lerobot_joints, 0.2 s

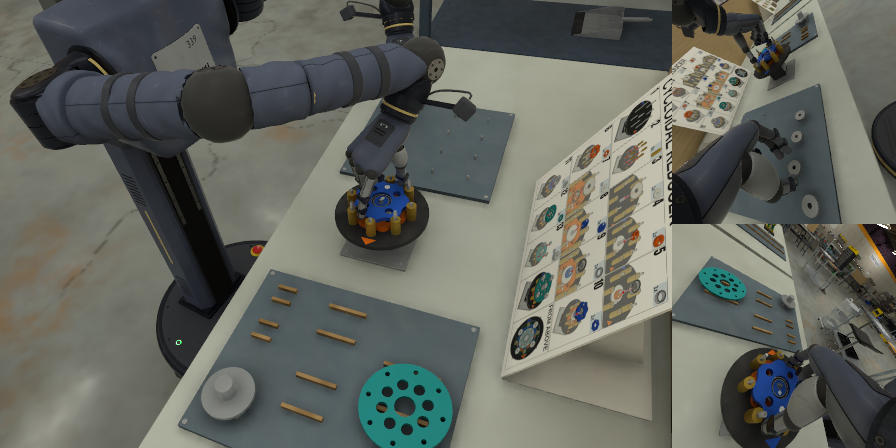R joints 104 -3 -109 66 105 -115 170, 523 -24 92, -1 0 -100, -29 -96 0, 57, tips 15 -2 125, 15 95 126, 6 45 63, -10 43 56, -22 42 50. L joints 74 91 -81 127 100 -49 -24, 391 294 44, 0 0 -100, -58 82 0, 30, tips 15 -25 124, 24 -69 125, 6 -69 125, -10 -40 66, -21 -39 60. Torso joints 642. Base. Camera 830 -571 707, -41 55 -73, 85 51 -9
{"right_j1.pos": 103.5, "right_j2.pos": -3.2, "right_j3.pos": -109.0, "right_j4.pos": 65.5, "right_j5.pos": 105.4, "right_j6.pos": -114.8, "right_j7.pos": 170.3, "right_grip.pos": 59, "right_thumb_x.pos": 15.1, "right_thumb_y.pos": -2.0, "right_thumb_z.pos": 125.1, "right_index_x.pos": 15.3, "right_index_y.pos": 94.9, "right_index_z.pos": 125.7, "right_middle_x.pos": 6.4, "right_middle_y.pos": 44.7, "right_middle_z.pos": 62.7, "right_ring_x.pos": -10.3, "right_ring_y.pos": 42.9, "right_ring_z.pos": 55.9, "right_little_x.pos": -22.0, "right_little_y.pos": 41.7, "right_little_z.pos": 50.4, "left_j1.pos": 73.6, "left_j2.pos": 91.1, "left_j3.pos": -80.9, "left_j4.pos": 127.4, "left_j5.pos": 100.2, "left_j6.pos": -49.3, "left_j7.pos": -24.4, "left_grip.pos": 31, "left_thumb_x.pos": 14.9, "left_thumb_y.pos": -24.6, "left_thumb_z.pos": 124.1, "left_index_x.pos": 23.6, "left_index_y.pos": -69.3, "left_index_z.pos": 125.3, "left_middle_x.pos": 6.3, "left_middle_y.pos": -68.9, "left_middle_z.pos": 125.0, "left_ring_x.pos": -10.1, "left_ring_y.pos": -40.0, "left_ring_z.pos": 66.0, "left_little_x.pos": -21.4, "left_little_y.pos": -39.1, "left_little_z.pos": 59.8, "t1.pos": 641.9, "forward.pos": 0.0, "left.pos": 0.0, "turn_left.pos": 0.0}

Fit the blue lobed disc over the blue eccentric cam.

{"right_j1.pos": 103.2, "right_j2.pos": -3.3, "right_j3.pos": -109.2, "right_j4.pos": 65.2, "right_j5.pos": 105.1, "right_j6.pos": -114.6, "right_j7.pos": 170.1, "right_grip.pos": 43, "right_thumb_x.pos": 17.1, "right_thumb_y.pos": 9.0, "right_thumb_z.pos": 126.1, "right_index_x.pos": 15.1, "right_index_y.pos": 84.6, "right_index_z.pos": 127.0, "right_middle_x.pos": 6.4, "right_middle_y.pos": 44.7, "right_middle_z.pos": 62.7, "right_ring_x.pos": -10.7, "right_ring_y.pos": 42.4, "right_ring_z.pos": 55.7, "right_little_x.pos": -21.3, "right_little_y.pos": 40.9, "right_little_z.pos": 51.0, "left_j1.pos": 73.6, "left_j2.pos": 91.1, "left_j3.pos": -80.9, "left_j4.pos": 127.4, "left_j5.pos": 100.2, "left_j6.pos": -49.4, "left_j7.pos": -24.3, "left_grip.pos": 31, "left_thumb_x.pos": 15.0, "left_thumb_y.pos": -24.4, "left_thumb_z.pos": 124.2, "left_index_x.pos": 23.6, "left_index_y.pos": -69.3, "left_index_z.pos": 125.6, "left_middle_x.pos": 6.4, "left_middle_y.pos": -68.7, "left_middle_z.pos": 124.9, "left_ring_x.pos": -10.1, "left_ring_y.pos": -39.6, "left_ring_z.pos": 66.0, "left_little_x.pos": -21.1, "left_little_y.pos": -39.5, "left_little_z.pos": 59.7, "t1.pos": 641.8, "forward.pos": 0.1, "left.pos": 0.0, "turn_left.pos": 0.0}
